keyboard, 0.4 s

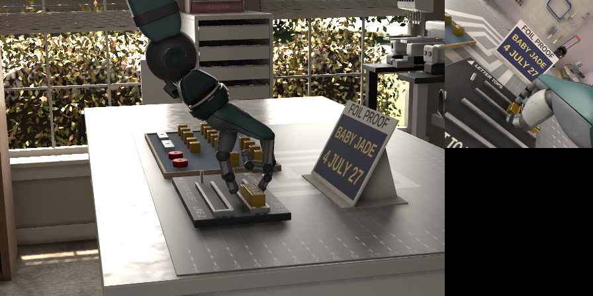R 34 307 1118, 0 100 1, 98 -1 18, 17, tips 15 24 124, 16 69 125, 7 43 68. Base. Camera 348, 0 22 98, 100 2 0

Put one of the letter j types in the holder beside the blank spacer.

> a1 r5 middle 0 -1 3
